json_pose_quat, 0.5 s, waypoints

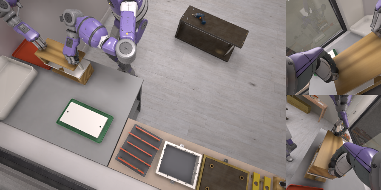R 515 -73 989, -1 0 -100, -13 99 0, 23, tips 16 29 124, 21 66 125, 4 67 125, -13 62 122. L 443 139 989, 0 -1 -100, -94 -34 0, 23, tips 15 -28 124, 21 -65 125, 4 -66 125, -13 -61 121. Base. Camera 557 739 1721, -28 -22 -94, -68 73 3
{"right": {"position": [0.515, -0.073, 0.989], "rotation": [0.004, 0.067, -0.998, -0.002], "gripper": 0.023, "thumb": [0.016, 0.029, 0.124], "index": [0.021, 0.066, 0.125], "middle": [0.004, 0.067, 0.125], "ring": [-0.013, 0.062, 0.122]}, "left": {"position": [0.443, 0.139, 0.989], "rotation": [0.003, 0.819, -0.574, 0.002], "gripper": 0.023, "thumb": [0.015, -0.028, 0.124], "index": [0.021, -0.065, 0.125], "middle": [0.004, -0.066, 0.125], "ring": [-0.013, -0.061, 0.121]}, "base": [0.000, 0.000, 0.000]}

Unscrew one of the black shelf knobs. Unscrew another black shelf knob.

{"right": {"position": [0.515, -0.070, 0.989], "rotation": [0.001, -0.103, -0.995, 0.004], "gripper": 0.032, "thumb": [0.015, 0.021, 0.124], "index": [0.021, 0.072, 0.125], "middle": [0.004, 0.074, 0.125], "ring": [-0.013, 0.071, 0.122]}, "left": {"position": [0.443, 0.141, 0.988], "rotation": [0.000, 0.710, -0.704, 0.000], "gripper": 0.032, "thumb": [0.016, -0.021, 0.124], "index": [0.021, -0.074, 0.125], "middle": [0.004, -0.074, 0.126], "ring": [-0.013, -0.070, 0.121]}}
